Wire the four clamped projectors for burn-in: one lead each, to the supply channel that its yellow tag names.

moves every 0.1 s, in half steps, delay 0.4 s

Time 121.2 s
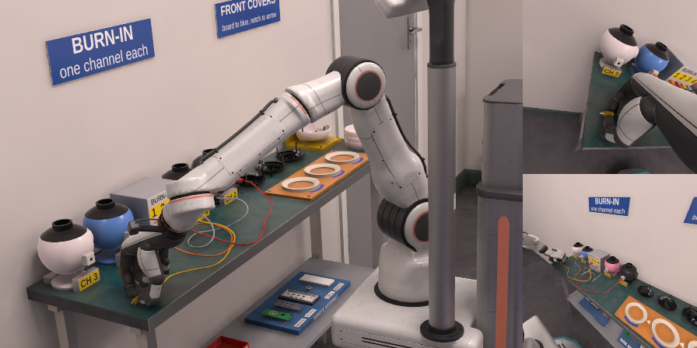C518 R423682616485598489439500579002t524550654i525585656m509562605r486557594l470556584e542579642

Rt501508497i501493496m500500495r500500496l500500496
R501496501500502500500t501511495i502489494r500500496l501500496
R500480503500504500500m500500495r500500496l501501496
R498464504499508501500t501511495i502490495m500500495r500500496l501501496
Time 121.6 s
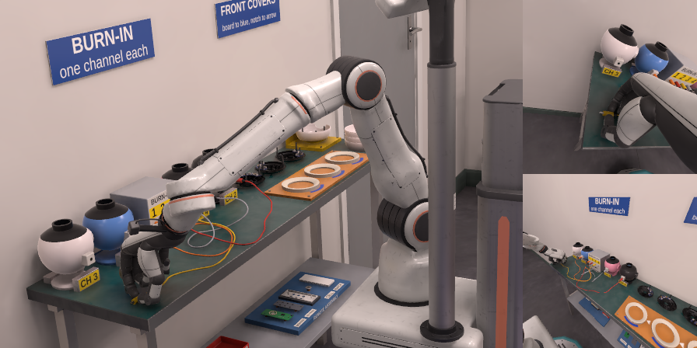C518 R423682616485598489439500579000t524551654i526581657m509562605r486557594l470556584e542579642

R496452507497520506500t500507498i501493498r500500496
R493450510497532508500t500503499i501496499m500500496r500501496l500501497
R490458512495544510500t500504498i501495498m500500496r499501496l500501497
R490468515494550511500t500506497i501493496m500500496r499501496l500501497
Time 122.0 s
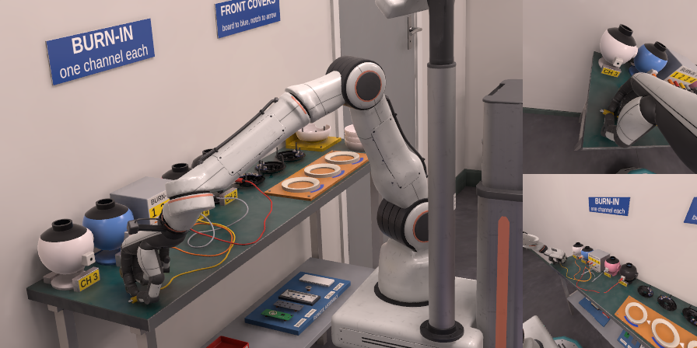C518 R423681616485598489440500580000t525553653i526579655m509562600r486557590l470556580e543579642

R490474515497552511500t501507497i501492496m500500496r499501496l500501497
R490478512498552513500t501509496i502491495m500501497r500501497l500501497
R488482511500552514500t501510496i502490495m500501497r500502498
R488486514501552513500t501510495i502490494m500502498r500502498l500501499
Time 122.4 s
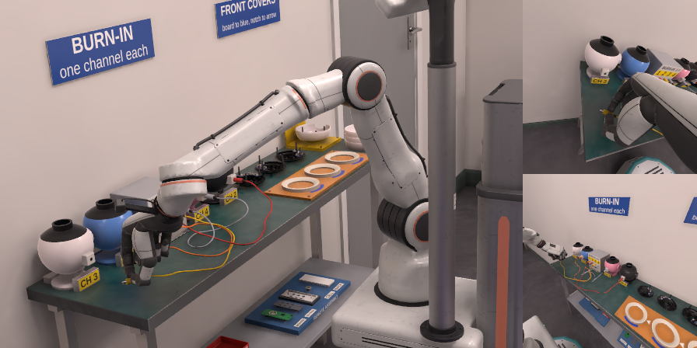C518 R421671618477597490460500592000t525553654i527579656m509562595r486558585l470558576e542579641

R487492515502552511500t501512495i502488494
R484496515504552513500i502488494r499502499
R477502519504548513500
R471508522504540510500
